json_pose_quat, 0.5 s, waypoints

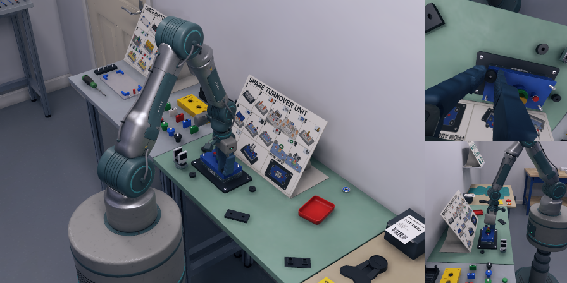R 467 20 927, 0 -1 -100, 29 96 -1, 21. Base. Camera -745 -1081 2218, 59 56 -58, 68 -74 -2
{"arm": {"position": [0.467, 0.020, 0.927], "rotation": [0.001, 0.148, 0.989, -0.004], "gripper": 0.021}, "base": [0.000, 0.000, 0.000]}

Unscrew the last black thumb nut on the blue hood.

{"arm": {"position": [0.455, 0.016, 0.926], "rotation": [-0.004, -0.430, 0.903, -0.001], "gripper": 0.000}}
